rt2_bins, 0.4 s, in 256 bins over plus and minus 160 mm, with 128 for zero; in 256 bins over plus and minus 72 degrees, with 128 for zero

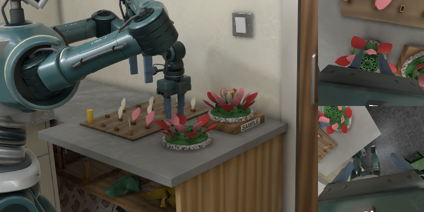R 322 -145 1148, 0 0 -100, 0 -100 0, 110. L 500 65 949, -2 5 -100, 95 31 0, 43. Base. Camera -133 -1489 1472, 34 90 -28, 93 -37 -6

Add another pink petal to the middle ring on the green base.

0 128 128 128 128 128 128 0 115 168 155 125 127 71 137 128 128 128
